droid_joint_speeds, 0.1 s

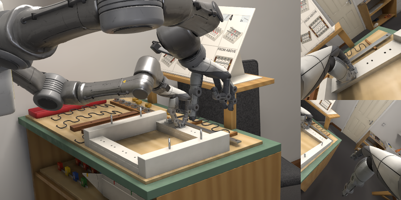R joints 55 103 -61 121 -108 48 -133, 504 -396 235, 0 0 -100, 100 -1 0, 104, tips 9 -10 133, 26 112 135, 7 113 135, -11 43 72. L joints 46 11 -49 81 9 -79 60, 723 -9 60, 4 -1 -100, -100 -1 -4, 2, tips 16 -36 133, 18 -61 135, 7 -49 68, -11 -46 60. Torso joints 749. Base. Camera -300 -1278 592, 56 79 -26, 81 -59 -5

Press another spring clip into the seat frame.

[0.00, 0.03, 0.00, 0.04, -0.01, -0.01, 0.02, 0.00, 0.000, 0.000, 0.000, 0.000, 0.000, 0.000, 0.000, 0.000, 0.000, 0.000, 0.000, 0.000, 0.02, 0.01, 0.04, 0.13, 0.01, -0.13, -0.02, 1.00, 0.000, 0.000, 0.000, 0.000, 0.000, 0.000, 0.000, 0.000, 0.000, 0.000, 0.000, 0.000, 0.001, 0.000, 0.000, 0.00]
